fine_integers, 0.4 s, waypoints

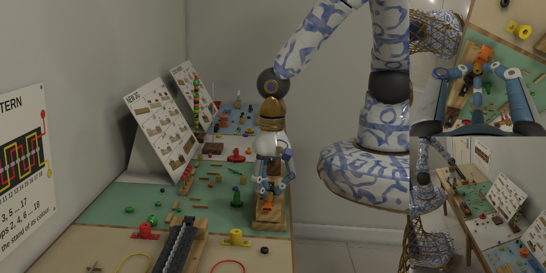R 354 185 95, 0 -1 -100, 99 -12 0, 23, tips 0 -20 146, 17 9 147, -17 10 146. Base. Camera 349 1173 503, 15 -95 -27, -99 -16 -1
35422,18530,9497,23421,20865,-44,2322,0,-1977,14620,1687,947,14654,-1723,959,14634,0,0,0

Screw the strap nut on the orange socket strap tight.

35425,18498,9476,12466,28821,-55,2307,0,-1987,14620,1716,957,14666,-1724,918,14637,-2,4,0
